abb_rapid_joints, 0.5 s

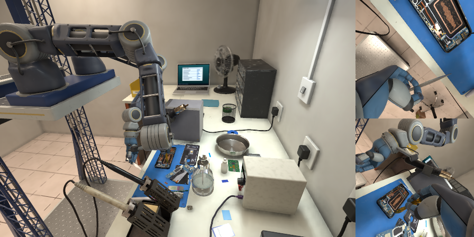R joints -17 89 -42 91 -82 -90 8, 629 -105 94, -1 21 -98, -10 97 21, 0, tips 20 36 102, 20 49 106, 4 40 103, -9 32 50. L joints 32 111 41 117 19 -31 45, 468 -118 24, 15 -94 -32, 11 -30 95, 0, tips 15 -31 90, 16 -42 92, 5 -37 57, -8 -35 51. Torso joints 723. Camera 813 -630 516, -21 87 -45, 98 20 -6
T_ROB_R: MoveAbsJ [-17.0,88.6,-41.9,90.6,-82.0,-90.0,7.8], vmax, fine, tool0;
T_ROB_R: g_MoveTo 0.0;
T_ROB_R: Set_thumb [19.7,36.4,101.6];
T_ROB_R: Set_index [20.2,48.7,105.7];
T_ROB_R: Set_middle [4.3,40.4,102.8];
T_ROB_R: Set_ring [-8.5,32.1,49.6];
T_ROB_L: MoveAbsJ [32.0,110.5,40.5,117.0,19.2,-31.3,45.4], vmax, fine, tool0;
T_ROB_L: g_MoveTo 0.0;
T_ROB_L: Set_thumb [14.7,-31.1,90.0];
T_ROB_L: Set_index [16.0,-42.4,91.6];
T_ROB_L: Set_middle [5.5,-36.5,57.0];
T_ROB_L: Set_ring [-8.4,-35.0,50.8];
Set_torso [723.0];

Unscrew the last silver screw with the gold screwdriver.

T_ROB_R: MoveAbsJ [-15.8,81.8,-29.4,114.7,-45.3,-79.2,13.0], vmax, fine, tool0;
T_ROB_R: Set_thumb [15.5,40.6,100.1];
T_ROB_R: Set_index [18.5,41.2,103.1];
T_ROB_R: Set_middle [4.5,40.8,103.1];
T_ROB_R: Set_ring [-8.5,32.0,49.6];
T_ROB_L: MoveAbsJ [32.0,110.7,40.5,116.7,19.1,-31.2,45.3], vmax, fine, tool0;
T_ROB_L: Set_thumb [14.4,-34.2,88.4];
T_ROB_L: Set_index [16.9,-39.2,89.6];
T_ROB_L: Set_middle [5.5,-36.6,57.3];
T_ROB_L: Set_ring [-8.4,-35.0,50.3];
Set_torso [724.3];
